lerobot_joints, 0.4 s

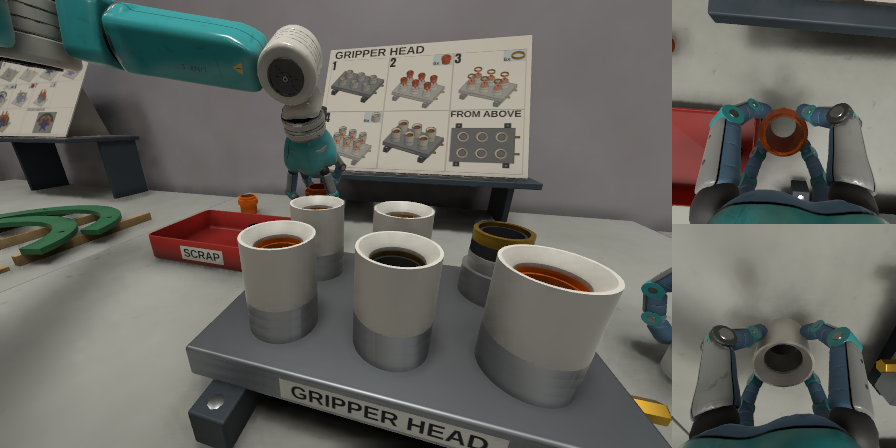R joints 78 40 -74 94 83 -84 6, 473 -126 37, 1 0 -100, 45 89 1, 52, tips 0 -33 122, 32 0 123, 0 33 123, -34 0 123. L joints 72 72 -72 114 -121 77 41, 525 338 99, 47 19 -86, 83 -42 36, 41, tips 0 27 122, 27 0 122, 0 -28 122, -27 0 122. Torso joints 406. Base. Head 34 21. Camera 155 52 218, 78 52 -35, 56 -83 0
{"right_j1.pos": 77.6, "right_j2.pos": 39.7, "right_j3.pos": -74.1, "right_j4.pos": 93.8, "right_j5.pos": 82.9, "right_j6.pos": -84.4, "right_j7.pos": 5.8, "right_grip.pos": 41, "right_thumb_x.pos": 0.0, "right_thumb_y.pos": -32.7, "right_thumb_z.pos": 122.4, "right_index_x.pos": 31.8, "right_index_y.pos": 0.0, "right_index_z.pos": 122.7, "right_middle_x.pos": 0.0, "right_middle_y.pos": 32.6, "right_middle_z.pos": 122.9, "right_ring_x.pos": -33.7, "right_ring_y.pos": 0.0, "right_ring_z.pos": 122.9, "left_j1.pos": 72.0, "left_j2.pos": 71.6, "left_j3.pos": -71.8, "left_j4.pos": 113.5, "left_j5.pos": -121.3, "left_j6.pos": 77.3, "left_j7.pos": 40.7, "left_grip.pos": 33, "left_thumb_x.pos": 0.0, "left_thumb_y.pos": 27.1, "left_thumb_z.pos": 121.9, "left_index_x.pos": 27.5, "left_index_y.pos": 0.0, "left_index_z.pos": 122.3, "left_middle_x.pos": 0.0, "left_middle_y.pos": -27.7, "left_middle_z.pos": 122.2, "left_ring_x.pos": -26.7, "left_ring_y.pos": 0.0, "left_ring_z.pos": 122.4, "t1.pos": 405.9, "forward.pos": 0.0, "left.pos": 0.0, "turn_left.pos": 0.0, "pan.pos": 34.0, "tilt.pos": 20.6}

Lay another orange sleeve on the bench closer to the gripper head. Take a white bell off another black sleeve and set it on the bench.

{"right_j1.pos": 77.2, "right_j2.pos": 39.4, "right_j3.pos": -74.3, "right_j4.pos": 93.4, "right_j5.pos": 82.5, "right_j6.pos": -84.1, "right_j7.pos": 5.7, "right_grip.pos": 30, "right_thumb_x.pos": 0.0, "right_thumb_y.pos": -17.1, "right_thumb_z.pos": 116.8, "right_index_x.pos": 9.2, "right_index_y.pos": 0.0, "right_index_z.pos": 114.0, "right_middle_x.pos": -2.0, "right_middle_y.pos": 8.6, "right_middle_z.pos": 113.9, "right_ring_x.pos": -8.7, "right_ring_y.pos": 0.0, "right_ring_z.pos": 113.3, "left_j1.pos": 73.3, "left_j2.pos": 55.5, "left_j3.pos": -73.6, "left_j4.pos": 107.0, "left_j5.pos": -126.4, "left_j6.pos": 82.8, "left_j7.pos": 48.1, "left_grip.pos": 21, "left_thumb_x.pos": 0.0, "left_thumb_y.pos": 11.7, "left_thumb_z.pos": 115.4, "left_index_x.pos": 5.4, "left_index_y.pos": 0.0, "left_index_z.pos": 112.0, "left_middle_x.pos": 0.0, "left_middle_y.pos": -5.5, "left_middle_z.pos": 111.6, "left_ring_x.pos": -5.1, "left_ring_y.pos": 0.0, "left_ring_z.pos": 112.0, "t1.pos": 406.0, "forward.pos": 0.0, "left.pos": 0.0, "turn_left.pos": 0.0, "pan.pos": 33.9, "tilt.pos": 20.6}
